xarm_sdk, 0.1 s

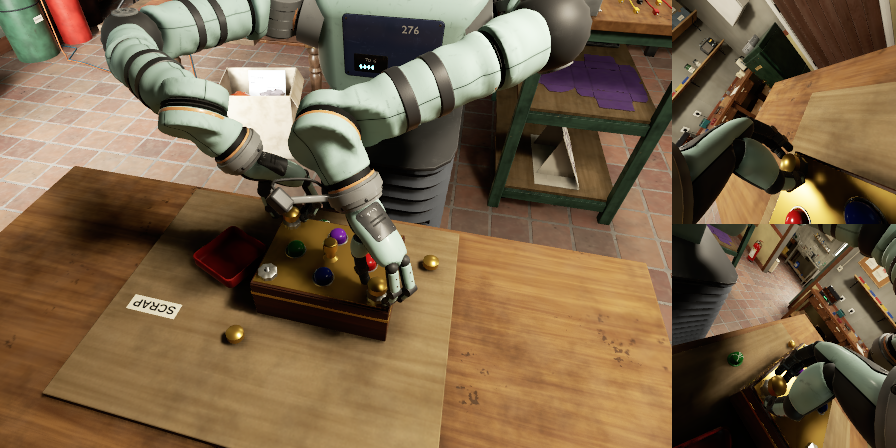R 507 -78 114, 0 0 -100, -25 97 0, 28, tips 13 19 104, 20 60 105, 5 59 105. L 608 74 113, 0 0 -100, -51 -86 0, 28, tips 13 -19 105, 20 -60 105, 5 -60 105. Base. Camera 947 119 558, -68 -20 -70, -26 97 -2
right.set_servo_cartesian([506.5, -77.6, 113.7, -179.8, 0.0, -165.4])
right.set_gripper_position(297)
right.move_thumb(12.7, 18.7, 104.0)
right.move_index(20.2, 59.6, 105.2)
right.move_middle(5.4, 59.4, 105.1)
left.set_servo_cartesian([608.0, 74.3, 112.6, 180.0, 0.0, -30.3])
left.set_gripper_position(297)
left.move_thumb(13.1, -19.0, 104.7)
left.move_index(20.0, -59.8, 105.5)
left.move_middle(5.0, -59.7, 105.1)
base.move(0.0, 0.0, 0.0)

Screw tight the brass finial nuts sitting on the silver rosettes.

right.set_servo_cartesian([506.9, -76.7, 114.0, -179.9, 0.0, -149.4])
right.set_gripper_position(301)
right.move_thumb(12.9, 18.7, 104.0)
right.move_index(20.2, 59.8, 105.2)
right.move_middle(5.4, 59.3, 105.1)
left.set_servo_cartesian([607.2, 72.5, 113.7, 180.0, 0.1, -14.3])
left.set_gripper_position(292)
left.move_thumb(13.2, -19.0, 104.8)
left.move_index(20.0, -59.9, 105.4)
left.move_middle(5.0, -59.8, 105.0)
base.move(0.1, 0.0, 0.0)
